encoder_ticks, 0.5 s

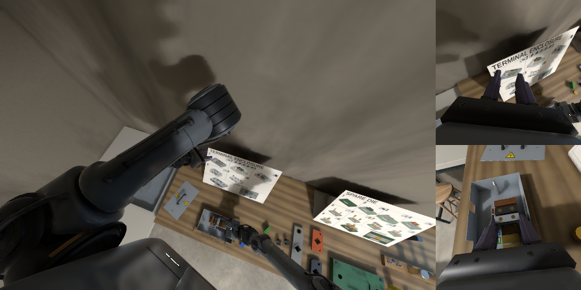R joints 31 23 -115 67 -7 14 -162, 174 -6 23, -20 71 -67, 96 27 0, 45. L joints 97 -19 147 129 73 -58 -49, 396 231 337, 61 -25 -75, -36 -93 1, 32. Torso joints 757. Base. Camera 210 35 1019, 35 24 -90, 57 -82 0
2404,2308,744,2806,1967,2209,208,45,3155,1837,3717,3511,2882,1390,1485,32,757,0,0,2048

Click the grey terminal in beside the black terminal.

2408,2314,743,2825,1965,2188,210,35,3156,1837,3717,3512,2883,1391,1485,32,757,0,0,2048
